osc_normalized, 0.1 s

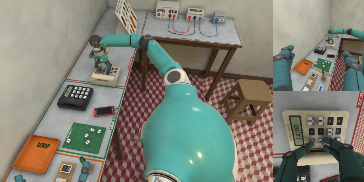R 552 -420 62, -9 -2 -100, -98 -16 9, 23, tips 0 -21 146, 12 18 146, -12 19 146. L 326 286 421, 57 -81 -17, -82 -55 -14, 126, tips 0 75 145, 12 -74 147, -12 -74 147. Base. Camera 103 334 879, 18 -61 -77, -96 -29 0

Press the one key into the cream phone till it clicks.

[-0.008, 0.045, 0.067, 0.013, 0.000, 0.063, 0.60, 0.000, 0.010, -0.003, 0.000, 0.000, 0.000, 0.000, 0.000, 0.000, 0.000, 0.000, 0.000, 0.000, 0.000, 0.000, -1.00, 0.000, 0.000, 0.000, 0.000, 0.000, 0.000, 0.000, 0.000, 0.000, 0.000, 0.000, 0.000]
